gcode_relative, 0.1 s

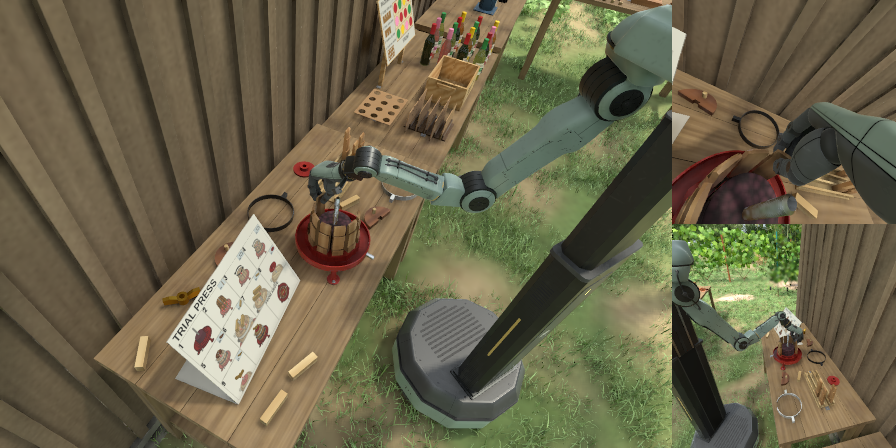R 478 523 213, 5 3 -100, 96 27 5, 5, tips 20 45 148, 31 68 150, 8 68 149, -14 51 67. Base. Camera -304 1028 1158, 53 -39 -75, -51 -85 8

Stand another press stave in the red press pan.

G91 G1 X-0.2 Y-0.2 Z-2.2 A0.0 B0.0 C0.0 S0.0
